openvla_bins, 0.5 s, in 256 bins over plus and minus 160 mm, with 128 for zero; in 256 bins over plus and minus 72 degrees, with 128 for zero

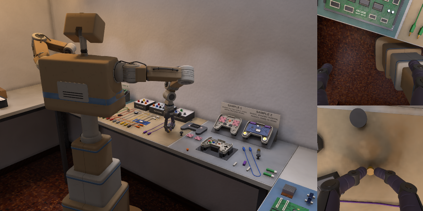R 69 158 1774, 1 94 35, -60 29 -75, 11, tips 0 -14 146, 0 14 147. L -603 -104 1982, 0 94 35, 94 12 -32, 126, tips 0 75 146, 0 -74 147. Base. Camera 793, 0 -94 -35

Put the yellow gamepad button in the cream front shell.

192 108 76 128 128 129 16 128 128 128 128 128 128 128 128 128 128 128 128 255 128 128 128 128 128 128 128 128 128
